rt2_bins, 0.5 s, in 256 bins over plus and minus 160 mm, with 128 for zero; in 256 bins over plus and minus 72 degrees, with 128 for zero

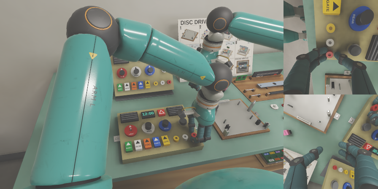R 521 -175 927, 0 0 -100, -50 86 0, 40, tips 0 -29 145, 12 28 146, -12 28 146. L 356 -94 847, -1 1 -100, 100 -1 -1, 17, tips 0 17 145, 12 -17 147, -12 -17 146. Base. Camera 69 153 1319, 73 -16 -67, -20 -98 1

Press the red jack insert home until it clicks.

0 128 128 128 128 128 128 175 128 128 128 128 128 128 128 128 128 119 128 141 127 127 128 217 128 128 128 128 128 128 128 128 128 128 128 128
